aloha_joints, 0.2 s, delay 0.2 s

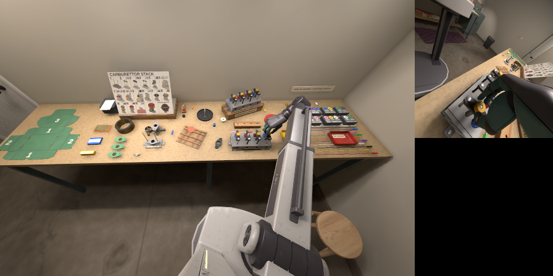R joints 7 87 214 30 -111 -125, 662 3 977, -1 1 -100, -55 84 1, 25, tips 15 27 121, 24 68 123, 6 68 122, -8 32 79, -18 32 70. Torso joints 709. Base. Camera 22 195 1679, 54 20 -82, 34 -94 0
[0.122, 1.523, 0.214, 0.524, -1.936, -2.183, 0.27, 0.015, 0.027, 0.121, 0.024, 0.068, 0.123, 0.006, 0.068, 0.122, -0.008, 0.032, 0.079, -0.018, 0.032, 0.070, 0.709, 0.000, 0.000, 0.000]

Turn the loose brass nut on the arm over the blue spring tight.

[0.122, 1.520, 0.212, 0.527, -1.926, -2.173, 0.21, 0.015, 0.027, 0.122, 0.024, 0.061, 0.122, 0.006, 0.061, 0.123, -0.009, 0.031, 0.078, -0.018, 0.033, 0.070, 0.709, 0.000, 0.000, 0.000]
